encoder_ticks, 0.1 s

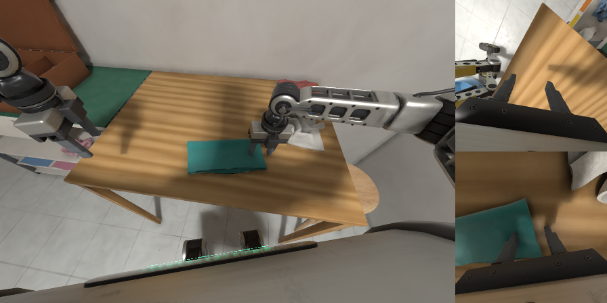R joints 68 48 -86 112 -105 80 68, 390 -162 16, 0 10 -100, -8 -99 -10, 52. L joints 83 68 -79 113 89 -95 -41, 398 302 140, 1 0 -100, 100 6 1, 61. Torso joints 340. Base. Head -8 55. Camera 111 -10 442, 57 -8 -82, -14 -99 0
2825,2599,1075,3326,848,2953,2827,52,2993,2818,1150,3335,3061,963,1576,61,340,0,0,2048,1956,2674

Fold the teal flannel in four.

2824,2595,1074,3324,847,2953,2829,43,2993,2818,1150,3335,3061,963,1576,61,340,0,0,2048,1956,2674
